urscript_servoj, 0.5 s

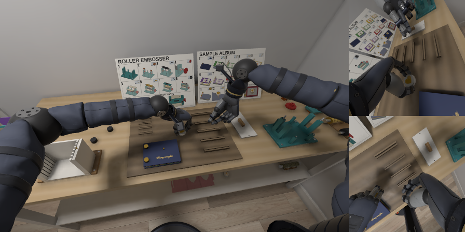R joints 87 60 -86 103 97 -88 116, 485 -236 149, -22 68 -70, 21 -67 -72, 2, tips 15 38 124, 24 55 125, 6 56 125, -10 40 66, -21 39 59. L joints 83 11 -99 87 72 -44 19, 519 -122 67, 0 0 -100, -45 89 0, 33, tips 15 -18 124, 24 -65 125, 6 -66 125, -10 -43 56, -22 -42 51. Torso joints 661. Base. Head -10 46. Camera 130 -14 574, 69 -12 -72, -17 -98 0
servoj([1.5171, 1.0485, -1.5041, 1.8045, 1.6882, -1.5318, 2.0202]) # right
rq_move(250) # right
set_thumb([0.015, 0.038, 0.124]) # right
set_index([0.024, 0.055, 0.125]) # right
set_middle([0.006, 0.056, 0.125]) # right
set_ring([-0.010, 0.040, 0.066]) # right
set_little([-0.021, 0.039, 0.059]) # right
servoj([1.4505, 0.1976, -1.7203, 1.5148, 1.2598, -0.7688, 0.3298]) # left
rq_move(167) # left
set_thumb([0.015, -0.018, 0.124]) # left
set_index([0.024, -0.065, 0.125]) # left
set_middle([0.006, -0.066, 0.125]) # left
set_ring([-0.010, -0.043, 0.056]) # left
set_little([-0.022, -0.042, 0.051]) # left
set_torso([0.661])
set_base([0.000, 0.000, 0.0000])
set_head([-0.1754, 0.7988])

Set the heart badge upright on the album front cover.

servoj([1.5162, 1.0478, -1.5046, 1.8023, 1.6872, -1.5309, 2.0189]) # right
set_middle([0.006, 0.055, 0.125]) # right
set_little([-0.021, 0.039, 0.060]) # right
servoj([1.3076, 0.3927, -1.6245, 1.9962, 0.6770, -1.3037, 1.2731]) # left
rq_move(207) # left
set_thumb([0.016, -0.033, 0.122]) # left
set_index([0.023, -0.059, 0.123]) # left
set_middle([0.006, -0.058, 0.122]) # left
set_ring([-0.010, -0.044, 0.055]) # left
set_little([-0.021, -0.041, 0.051]) # left
